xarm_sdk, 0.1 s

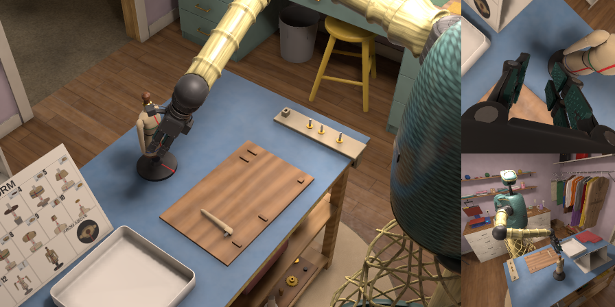R 770 -203 234, 45 -5 -89, -12 -99 -1, 36. Base. Camera 445 940 1400, 8 -69 -72, -100 -9 -2
arm.set_servo_cartesian([770.4, -202.9, 233.7, -179.2, -27.1, -7.5])
arm.set_gripper_position(273)
base.move(0.0, 0.0, 0.0)

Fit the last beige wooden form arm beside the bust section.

arm.set_servo_cartesian([756.7, -194.1, 222.8, -180.4, -22.4, 2.9])
base.move(-0.1, 0.0, 0.0)
